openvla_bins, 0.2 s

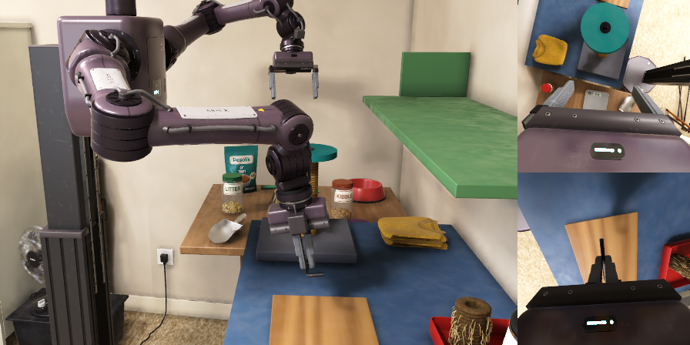R 95 173 1018, 19 94 27, 97 -15 -18, 6. L 102 -223 1483, 4 99 -17, -99 3 -10, 110. Base. Camera 556, 0 -96 -26

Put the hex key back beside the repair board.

126 153 121 123 81 136 0 128 128 128 128 128 128 255 128 128 128
